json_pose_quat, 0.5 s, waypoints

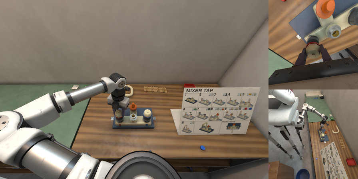R 556 169 921, -17 2 -99, -13 -99 0, 43. Base. Head 11 45. Camera 251 16 1446, 70 14 -70, 20 -98 0
{"arm": {"position": [0.556, 0.169, 0.921], "rotation": [0.006, -0.994, 0.065, 0.084], "gripper": 0.043}, "base": [0.000, 0.000, 0.000], "head": [0.197, 0.779]}

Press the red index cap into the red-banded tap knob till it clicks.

{"arm": {"position": [0.556, 0.169, 0.924], "rotation": [0.005, -0.994, 0.065, 0.085], "gripper": 0.055}, "head": [0.200, 0.778]}
